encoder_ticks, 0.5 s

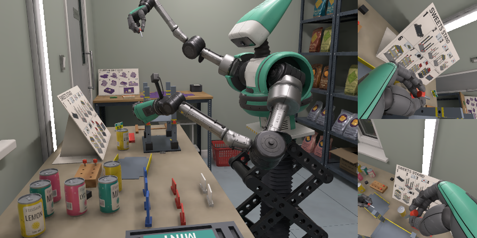R joints 123 32 -41 41 83 -112 23, 551 -261 1345, -21 52 -83, 98 17 -14, 4, tips 15 37 124, 25 57 126, 7 55 125, -10 43 56, -22 42 51. L joints 37 39 -23 111 79 -46 85, 553 51 1040, 2 -100 0, -91 -1 43, 4, tips 15 -37 125, 24 -58 126, 6 -55 125, -10 -43 56, -22 -42 51. Torso joints 220. Base. Camera 556 1268 1229, -12 -97 -20, -99 12 -2
3446,2411,1578,2512,2992,777,2314,4,15,37,124,25,57,126,7,55,125,-10,43,56,-22,42,51,2465,2493,1788,3311,2945,1529,3015,4,15,-37,125,24,-58,126,6,-55,125,-10,-43,56,-22,-42,51,220,0,0,2048

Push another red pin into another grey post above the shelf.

3111,2597,1756,2774,3222,900,2559,0,18,49,120,22,48,123,6,52,123,-10,42,56,-21,42,51,2438,2505,1786,3380,2896,1536,3079,0,19,-49,121,22,-48,122,6,-53,124,-10,-44,56,-21,-41,51,220,0,0,2048
